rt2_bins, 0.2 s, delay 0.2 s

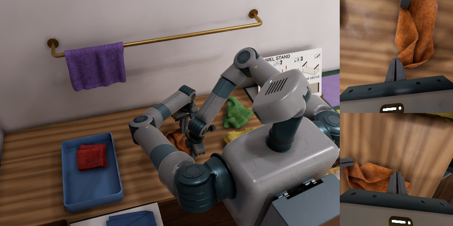R 469 16 825, 9 0 -100, -99 10 -9, 3. L 642 -19 824, -1 5 -100, -8 100 5, 3. Base. Camera -296 489 2099, 62 -29 -73, -42 -91 0

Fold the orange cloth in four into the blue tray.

0 125 129 143 129 132 101 255 129 129 143 125 130 125 249 128 128 128
